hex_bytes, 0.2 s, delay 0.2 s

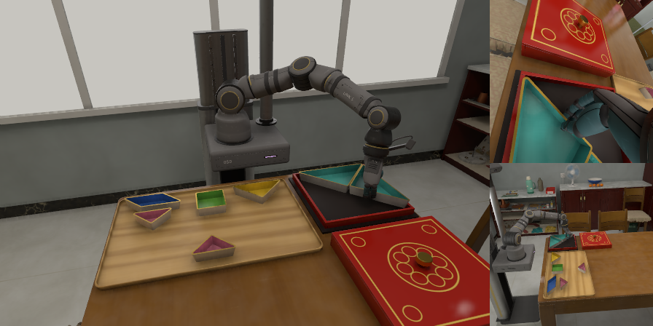R 343 497 712, 17 93 31, -50 36 -79, 0, tips 12 33 104, 20 45 105, 5 45 105. Base. Camera 1324, -2 48 88, 100 4 0

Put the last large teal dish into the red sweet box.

7FD80481681E8097FDFFF800800800800800800800800800800800800
